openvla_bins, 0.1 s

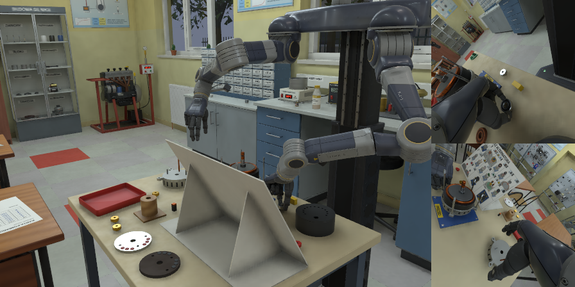R -58 -37 1385, 3 96 28, -33 27 -90, 93, tips 15 -7 124, 24 101 125, 6 101 126, -10 40 66, -22 39 59. L 219 196 1165, 3 96 28, 22 27 -94, 15, tips 15 -25 124, 16 -67 125, 7 -44 64, -9 -41 57, -21 -41 52. Base. Camera 1360, -3 -96 -28

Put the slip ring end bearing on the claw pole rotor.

128 128 128 128 128 128 247 128 128 128 128 128 128 128 128 128 128 128 128 128 128 128 128 122 126 128 128 128 1 128 128 128 128 128 128 128 128 128 128 128 128 128 128 128 128 128 128
